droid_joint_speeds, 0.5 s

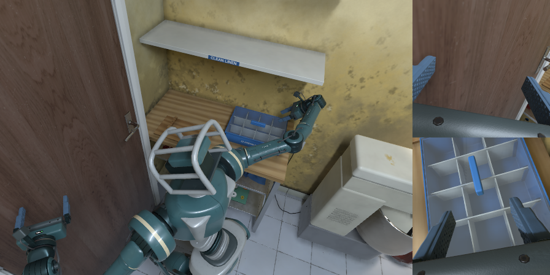R joints 69 132 -75 47 -35 103 -91, 27 -726 192, 65 20 -73, 30 -95 0, 70. L joints 11 54 65 128 -79 84 -2, 326 395 344, 90 -44 -7, -44 -90 -5, 110. Torso joints 248. Base. Camera -267 358 1066, 42 -55 -73, -76 -65 5

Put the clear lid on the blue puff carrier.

done
